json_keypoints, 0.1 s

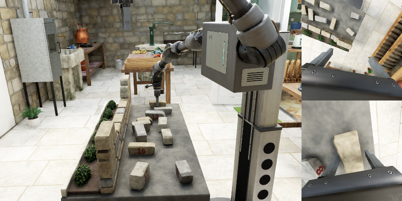R 239 -811 38, 0 0 -100, -22 -97 0, 79. L 544 140 671, 0 0 -100, 0 100 0, 110. Base. Camera 629 1060 702, -17 -93 -32, -98 19 -3
{"right": {"points": [238.7, -810.9, 158.3, 250.2, -763.0, 38.2, 228.0, -859.4, 38.3]}, "left": {"points": [544.4, 139.8, 790.9, 544.3, 204.9, 671.0, 544.3, 74.9, 670.9]}, "base": [0.0, 0.0, 0.000]}

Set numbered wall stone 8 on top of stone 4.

{"right": {"points": [239.1, -810.1, 142.9, 246.5, -779.3, 22.9, 232.2, -841.6, 23.0]}, "left": {"points": [543.9, 140.4, 791.1, 543.9, 205.4, 671.1, 543.9, 75.4, 671.1]}}
